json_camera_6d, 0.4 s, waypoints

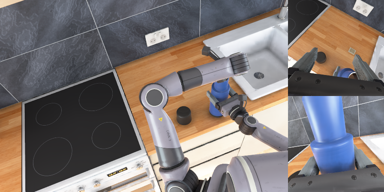R 331 -25 1060, -41 -68 61, 90 -41 14, 76. L 231 -87 938, -32 7 94, 74 -60 29, 94. Camera 1014, -16 -60 -78
{"right": {"position": [0.331, -0.025, 1.060], "rotation": [-0.155, -0.604, -0.782, 0.899, -0.414, 0.142], "gripper": 0.076}, "left": {"position": [0.231, -0.087, 0.938], "rotation": [-0.589, -0.795, -0.143, 0.742, -0.602, 0.294], "gripper": 0.094}}

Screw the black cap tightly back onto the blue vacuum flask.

{"right": {"position": [0.331, -0.025, 1.059], "rotation": [-0.154, -0.604, -0.782, 0.899, -0.414, 0.143], "gripper": 0.066}, "left": {"position": [0.195, -0.044, 0.983], "rotation": [-0.705, -0.700, 0.116, 0.694, -0.645, 0.320], "gripper": 0.094}}
